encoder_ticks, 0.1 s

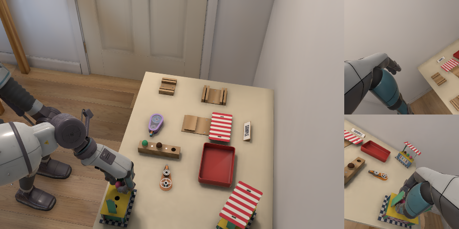R joints 89 75 -73 123 45 -64 62, 656 -356 894, 0 -1 -100, 100 -10 0, 12, tips 22 40 153, 30 73 155, 6 72 155. L joints 101 53 -32 109 64 -108 37, 705 332 1264, 0 0 -100, -100 0 0, 119, tips 22 14 152, 30 -130 154, 6 -130 154. Torso joints 432. Base. Camera 940 -886 1885, -15 64 -76, 97 25 2
3060,2900,1212,3446,2563,1316,2755,12,22,40,153,30,73,155,6,72,155,3196,2648,1679,3290,2781,822,2465,119,22,14,152,30,-130,154,6,-130,154,432,0,0,2048

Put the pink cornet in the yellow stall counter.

3046,2897,1209,3442,2544,1328,2764,0,21,44,152,30,70,154,6,71,154,3195,2649,1679,3291,2781,822,2465,119,22,14,152,30,-130,154,6,-130,154,432,0,0,2048
